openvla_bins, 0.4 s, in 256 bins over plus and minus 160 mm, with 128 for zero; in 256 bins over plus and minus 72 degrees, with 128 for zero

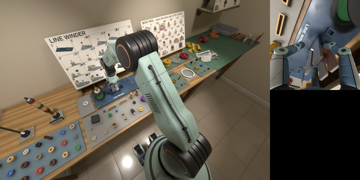R -168 -20 785, 1 61 79, -55 -66 51, 56, tips 0 -41 147, 30 18 147, -29 16 147. Base. Camera 669, 0 -60 -80

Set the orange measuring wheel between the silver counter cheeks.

128 126 124 128 128 128 105 128 129 128 134 129 129 122 129 129 128 128 128
